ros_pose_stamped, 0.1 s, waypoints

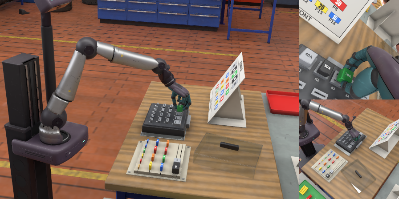R 537 377 94, 0 0 -100, 98 22 0, 22, tips 15 28 124, 24 65 125, 7 65 125, -10 42 56, -22 41 51. Base. Camera 1057 -1339 935, -34 85 -41, 92 38 3
pose: {position: {x: 0.5367, y: 0.3765, z: 0.0941}, orientation: {x: -0.624, y: -0.781, z: 0.002, w: 0.000}}
gripper: {position: 0.0221}
thumb: {thumb_x: 0.0151, thumb_y: 0.0278, thumb_z: 0.1238}
index: {index_x: 0.0238, index_y: 0.0646, index_z: 0.1249}
middle: {middle_x: 0.0072, middle_y: 0.0651, middle_z: 0.1248}
ring: {ring_x: -0.0101, ring_y: 0.0423, ring_z: 0.0560}
little: {little_x: -0.0218, little_y: 0.0415, little_z: 0.0510}
base: {forward: 0.0000, left: 0.0000, turn_left: 0.000}

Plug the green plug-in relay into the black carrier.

pose: {position: {x: 0.5362, y: 0.3777, z: 0.0932}, orientation: {x: -0.624, y: -0.781, z: 0.001, w: 0.001}}
gripper: {position: 0.0074}
thumb: {thumb_x: 0.0178, thumb_y: 0.0562, thumb_z: 0.1131}
index: {index_x: 0.0217, index_y: 0.0509, index_z: 0.1203}
middle: {middle_x: 0.0061, middle_y: 0.0520, middle_z: 0.1195}
ring: {ring_x: -0.0106, ring_y: 0.0418, ring_z: 0.0566}
little: {little_x: -0.0214, little_y: 0.0415, little_z: 0.0510}
base: {forward: 0.0003, left: 0.0001, turn_left: 0.000}
